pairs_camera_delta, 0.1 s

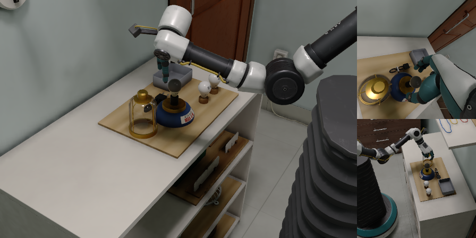R -43 -141 1248, -4 82 57, -12 -57 81, 64, tips 15 7 124, 24 86 126, 7 86 125, -10 40 66, -22 40 58. Base. Camera 803, 3 -81 -58

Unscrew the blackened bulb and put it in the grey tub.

position x=+24 y=-10 z=+20 rotation rx=-0.4 ry=+18.7 rz=+12.6 grip=+1 thumb thumb_x=+0 thumb_y=-1 thumb_z=+0 index index_x=+1 index_y=+0 index_z=+0 middle middle_x=+0 middle_y=+0 middle_z=+0 ring ring_x=+0 ring_y=+0 ring_z=+0 little little_x=+0 little_y=-1 little_z=+1 | base forward=+0 left=+0 turn_left=+0.0
